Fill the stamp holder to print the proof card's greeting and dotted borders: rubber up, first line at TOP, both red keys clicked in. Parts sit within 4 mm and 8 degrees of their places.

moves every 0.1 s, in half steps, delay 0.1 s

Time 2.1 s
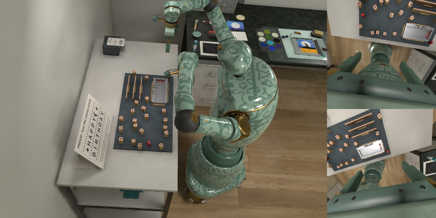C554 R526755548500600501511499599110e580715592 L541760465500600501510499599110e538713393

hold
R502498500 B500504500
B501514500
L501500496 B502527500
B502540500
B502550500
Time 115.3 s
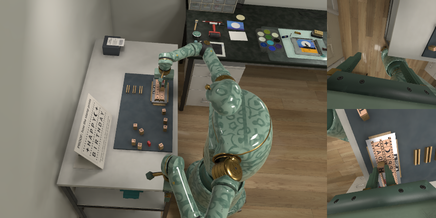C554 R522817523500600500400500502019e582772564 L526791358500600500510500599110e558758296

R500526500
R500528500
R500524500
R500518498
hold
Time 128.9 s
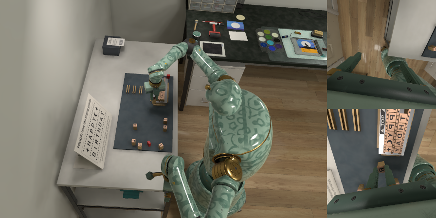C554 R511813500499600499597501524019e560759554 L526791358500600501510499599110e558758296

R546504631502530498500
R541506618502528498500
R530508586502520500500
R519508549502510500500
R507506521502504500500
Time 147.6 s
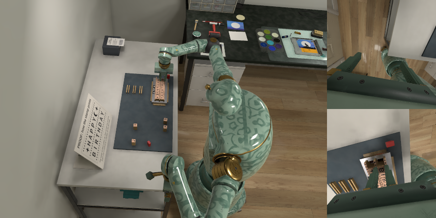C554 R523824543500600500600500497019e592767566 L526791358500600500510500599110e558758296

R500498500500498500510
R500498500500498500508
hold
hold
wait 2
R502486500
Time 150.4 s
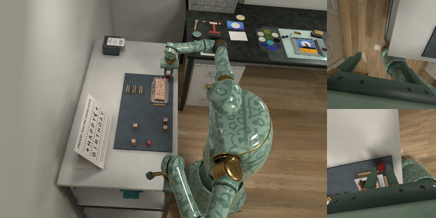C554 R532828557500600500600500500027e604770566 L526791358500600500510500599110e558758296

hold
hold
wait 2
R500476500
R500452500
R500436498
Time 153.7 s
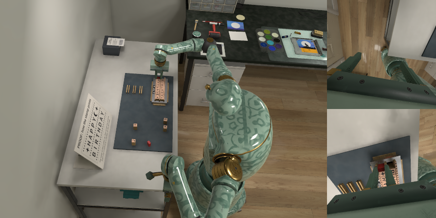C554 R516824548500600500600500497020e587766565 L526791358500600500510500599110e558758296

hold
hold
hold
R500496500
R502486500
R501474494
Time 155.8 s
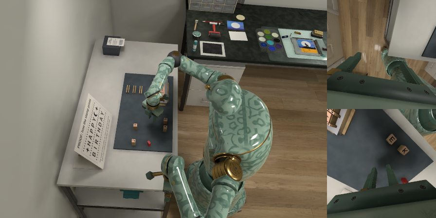C554 R507819461500600501574500432027e534765527 L526791358500600500510500599110e558758296

R488510374498530500500
R492514410498522500500
R494512448498512502500
R497508478
R499502494
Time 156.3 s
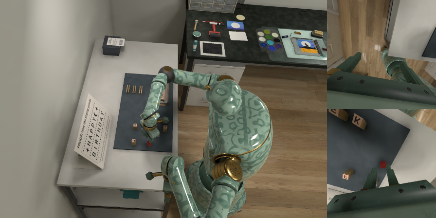C554 R505821433500600500557500418027e524768503 L526791358500600500510500599110e558758296

hold
R500498500500500500500
hold
hold
R500510502
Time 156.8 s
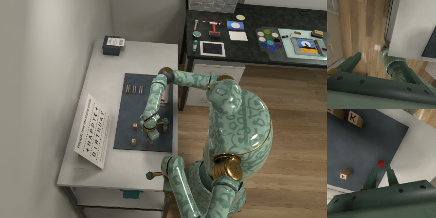C554 R504822432500600500556500417027e524768502 L526791358500600500510500599110e558758296

R500522502
R502526500500502500500
R502522500
R500516500
R500510502
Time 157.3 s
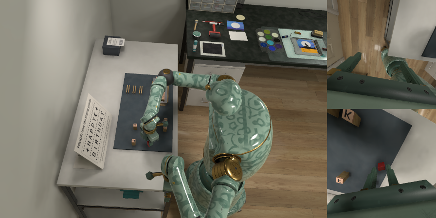C554 R505827432500600500556500417027e524771502 L526791358500600500510500599110e558758296

R500504500
hold
hold
R502500500500500500473
Re500508502
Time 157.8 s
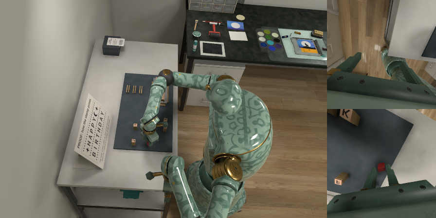C554 R504828432500600500556500417024e524772502 L526791358500600500510500599110e558758296

hold
hold
hold
hold
R500476502
R502452502
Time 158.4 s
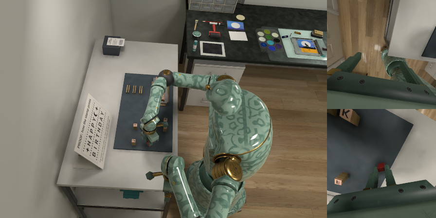C554 R504828432500600500556500417019e524773502 L526791358500600500510500599110e558758296

R503436503500498500500
R505436511500496500500
R508458543500490500500
R512482579500482500500
R517498613500474498500
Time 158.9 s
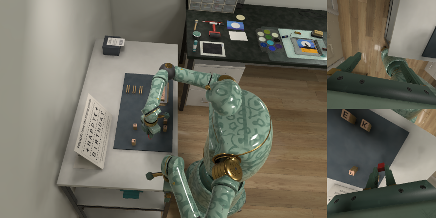C554 R505815438499600500560500420019e525764506 L526791358500600501510499599110e558758296

R522500632500468500500
R523500640502466500500
R524498642502466500500e578496618
R523500640502468498500
R523502640502468498500
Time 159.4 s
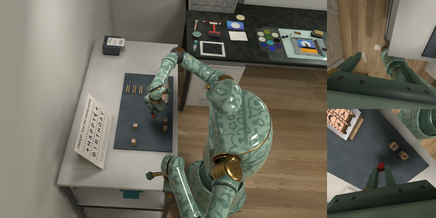C554 R511814473499600499580500440019e540762536 L526791358500600501510499599110e558758296

R524500642502466500500
R523498640502466500500
R524498642502466500500
R523500640502468500500
R524500642502468500500
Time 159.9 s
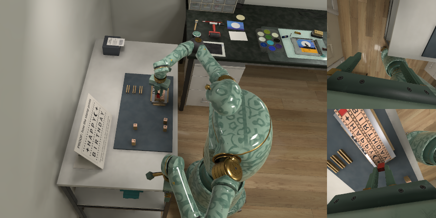C554 R517814509500600499594500467019e567762558 L526791358500600501510499599110e558758296

R522500643502466500500
R521504637502468500500
R520506625502470500500
R514508589502480500500
R509508549502488500500
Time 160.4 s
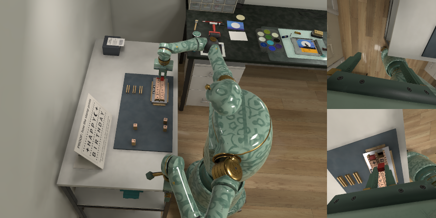C554 R522815543500600499600500494019e590765565 L526791358500600501510499599110e558758296

R503504522
R502500508
hold
hold
R500504500
R500510500
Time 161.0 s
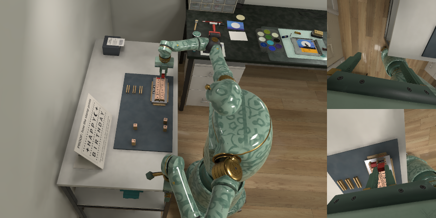C554 R523816548500600500600500497019e593766566 L526791358500600500510500599110e558758296

R502516500
R502518500
R502524500
R500526500
R500520500
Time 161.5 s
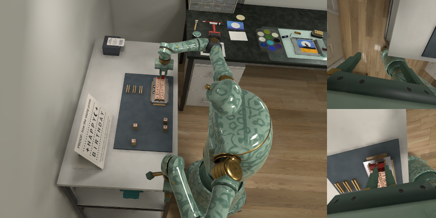C554 R523821548500600500600500497019e593767566 L526791358500600500510500599110e558758296

R500514500
hold
hold
hold
R502500500500500502510
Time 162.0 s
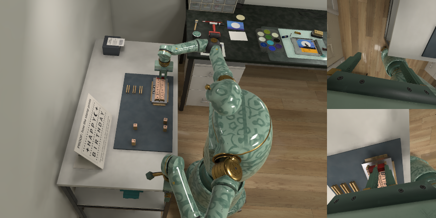C554 R523824547500600500600500497019e593768566 L526791358500600500510500599110e558758296

R502500500500500502508
hold
hold
R500500500
hold
hold
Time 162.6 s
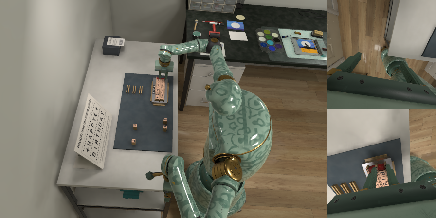C554 R523824547500600500600500497027e593768566 L526791358500600500510500599110e558758296

hold
R497494503500500500490
R493492504
R485494507
R482498510
R487502507
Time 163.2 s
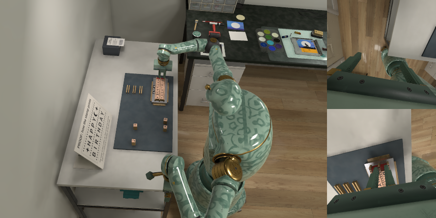C554 R521823549500600500600500497017e592767566 L526791358500600500510500599110e558758296

R497504503
R500508500
R502510500
R502512500
R502512500
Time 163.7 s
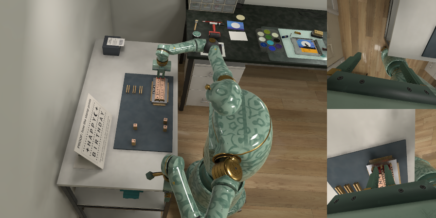C554 R520825549500600500600500497017e590767565 L526791358500600500510500599110e558758296

R500516500
R500522500
R500524500
R502526500
hold
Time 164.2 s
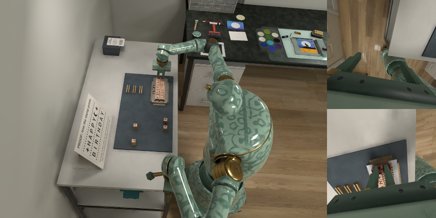C554 R519825549499600500600501497017e590767565 L527791358500600501510499599110e558758296

hold
R502510500
R502494500
R502478500
R502452498500500502540
R502410489500500500540
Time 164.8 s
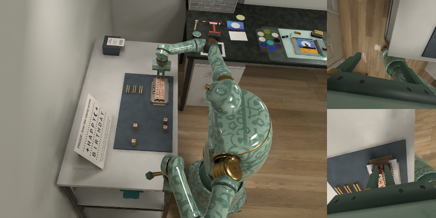C554 R520824549500600500600500497017e590767565 L526791358500600500510500599110e558758296

R500378473500500500540e485464497
R499386443500500500540e472458494
R500412420500500500540
R502454426500500498515
R500484453
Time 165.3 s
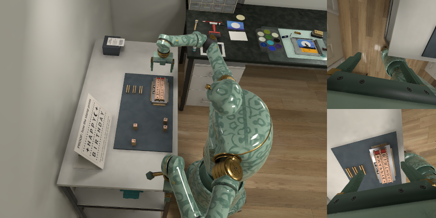C554 R519799539499600500600501497104e585760564 L526791358500600500510500599110e558758296

R501498477
hold
hold
hold
hold
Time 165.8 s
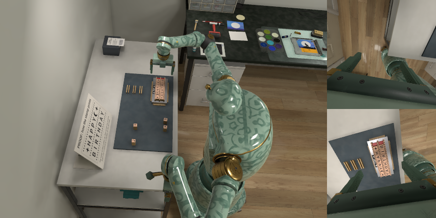C554 R519797532500600500600500497110e583758563 L526791358500600500510500599110e558758296

hold
hold
hold
hold
hold
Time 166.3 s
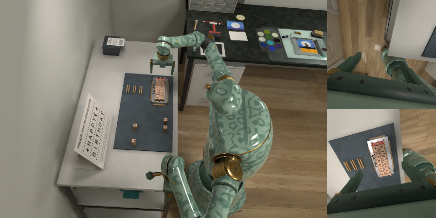C554 R519797532500600500600500497110e583758563 L526791358500600500510500599110e558758296

done
